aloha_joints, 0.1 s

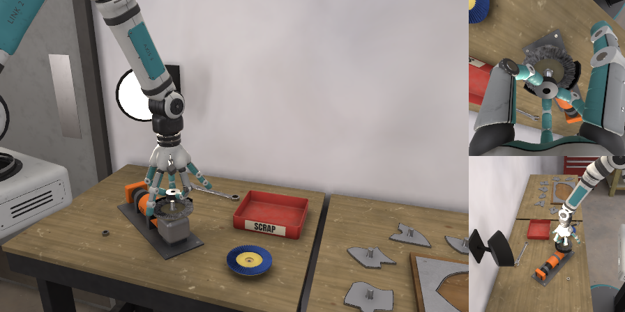R joints 10 30 124 0 26 -88, 476 -77 1006, 0 0 -100, 22 98 0, 32, tips 0 -24 132, 97 -32 141, 15 20 132, -14 20 132, -100 -33 140. Torso joints 852. Base. Camera -221 -683 1480, 80 47 -37, 51 -86 0
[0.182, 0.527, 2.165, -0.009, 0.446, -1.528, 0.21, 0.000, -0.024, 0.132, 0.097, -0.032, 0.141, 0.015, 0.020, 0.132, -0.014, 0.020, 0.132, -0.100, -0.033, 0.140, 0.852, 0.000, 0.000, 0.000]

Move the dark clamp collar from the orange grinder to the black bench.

[0.165, 0.568, 2.078, -0.010, 0.494, -1.198, 0.11, 0.000, -0.021, 0.130, 0.098, -0.032, 0.141, 0.013, 0.017, 0.131, -0.012, 0.017, 0.131, -0.103, -0.033, 0.137, 0.852, 0.000, 0.000, 0.000]
